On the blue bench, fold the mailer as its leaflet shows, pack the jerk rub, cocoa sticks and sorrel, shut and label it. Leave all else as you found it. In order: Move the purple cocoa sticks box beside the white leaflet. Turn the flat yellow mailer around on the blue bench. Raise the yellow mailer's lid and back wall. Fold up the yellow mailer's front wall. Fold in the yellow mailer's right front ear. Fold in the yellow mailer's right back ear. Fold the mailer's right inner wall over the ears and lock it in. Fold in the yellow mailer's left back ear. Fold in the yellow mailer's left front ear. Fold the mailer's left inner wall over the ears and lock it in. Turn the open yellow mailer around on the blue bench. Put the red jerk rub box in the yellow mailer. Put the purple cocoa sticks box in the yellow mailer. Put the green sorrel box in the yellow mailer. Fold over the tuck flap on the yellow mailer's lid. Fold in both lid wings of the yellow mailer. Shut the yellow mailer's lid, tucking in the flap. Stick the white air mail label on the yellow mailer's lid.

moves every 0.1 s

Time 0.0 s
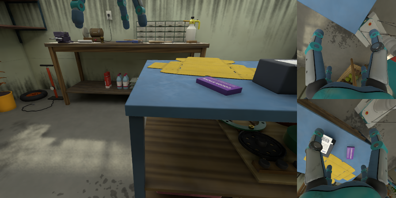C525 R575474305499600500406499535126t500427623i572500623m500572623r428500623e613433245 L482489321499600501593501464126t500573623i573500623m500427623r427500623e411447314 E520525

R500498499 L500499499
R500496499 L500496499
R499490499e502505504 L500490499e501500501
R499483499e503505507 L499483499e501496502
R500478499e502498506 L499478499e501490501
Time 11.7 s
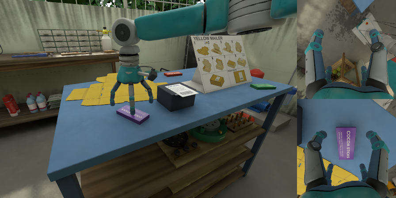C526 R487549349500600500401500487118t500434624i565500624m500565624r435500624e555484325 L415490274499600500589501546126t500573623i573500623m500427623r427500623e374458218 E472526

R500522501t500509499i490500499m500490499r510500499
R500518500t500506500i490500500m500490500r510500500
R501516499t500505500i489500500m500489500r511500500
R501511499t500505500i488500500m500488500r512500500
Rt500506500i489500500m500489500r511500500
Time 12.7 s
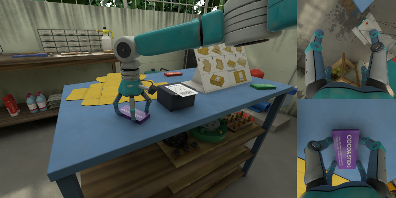C526 R487559349500600500401500487082t500451623i544500623m500546623r453500623e553489323 L415490274499600500589501546126t500573623i573500623m500427623r427500623e374458218 E472526

Rt500506500i482500497m500481497r516500498
Rt500508500i486500498m500485498
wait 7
R500497499
hold
hold
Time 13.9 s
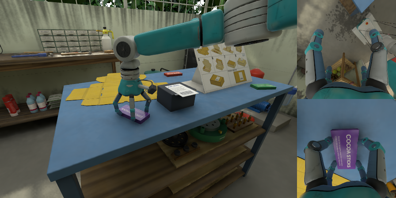C526 R487559349500600500401500487080t500451624i541500623m500544623r454500623e553489323 L415490274499600500589501546126t500573623i573500623m500427623r427500623e374458218 E472526

hold
R501485499
R501470499
R500456500
R502449500e506472506
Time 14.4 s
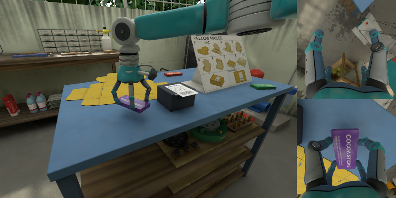C526 R487545349500600500401500487080t500451624i541500623m500544623r454500623e555484325 L415490274499600500589501546126t500573623i573500623m500427623r427500623e374458218 E472526

R511454502500497500500
R522465505500492500500
R537481510500487500500
R548493514500483500500
R553499515500481499500
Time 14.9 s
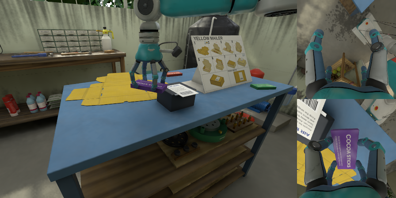C526 R505534354500600500406500466080t500451624i541500623m500544623r454500623e570475327 L415490274499600500589501546126t500573623i573500623m500427623r427500623e374458218 E472526

R553499515500481499500
R553498515499481500500
R553498515499481500500
R553499515500481500500e537491490
R553499514500481499500
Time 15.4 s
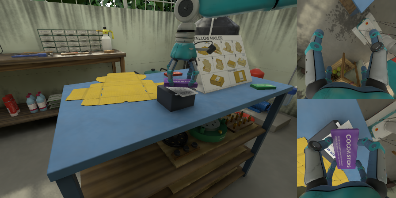C526 R533534363500600500424500435080t500451624i541500623m500544623r454500623e592472323 L415490274499600500589501546126t500573623i573500623m500427623r427500623e374458218 E472526

R553498514500481499500
R554498515500481500500
R553498515500480500500
R553498515500480500500
R552499515500481499500
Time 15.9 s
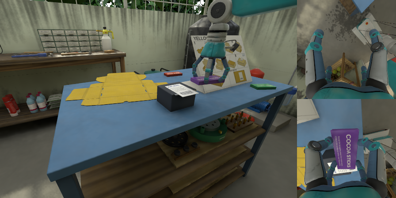C526 R562534371500600500452500412080t500451624i541500623m500544623r454500623e607470316 L415490274499600500589501546126t500573623i573500623m500427623r427500623e374458218 E472526

R549501514500482499500
R537510510500486500500
R522520505500492500500
R510528502
R503533500500499500500e496513502
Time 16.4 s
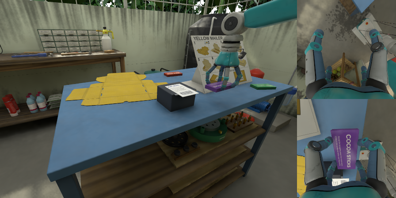C526 R576544375500600500467500405080t500451624i541500623m500544623r454500623e611472313 L415490274499600500589501546126t500573623i573500623m500427623r427500623e374458218 E472526

R500535499e494514503
R500533499
R500527499
R500519499
R500508500t500507499m499486498
